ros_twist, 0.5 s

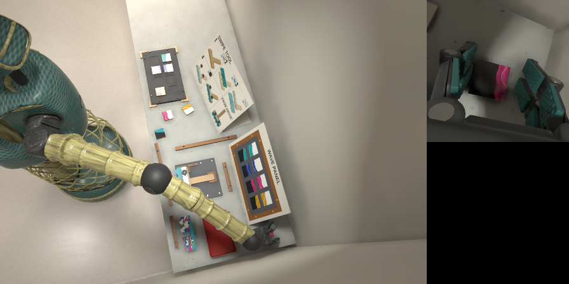R 948 -786 34, 58 6 -81, 8 -100 -2, 65. Base. Camera 552 -790 1601, 14 30 -94, 97 -24 7

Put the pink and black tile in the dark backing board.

twist: {linear: {x: 0.001, y: 0.001, z: -0.001}, angular: {x: 0.00, y: 0.00, z: 0.02}}
gripper: {position: 0.040}
cmd_vel: {linear: {x: 0.000, y: 0.000}, angular: {z: 0.000}}
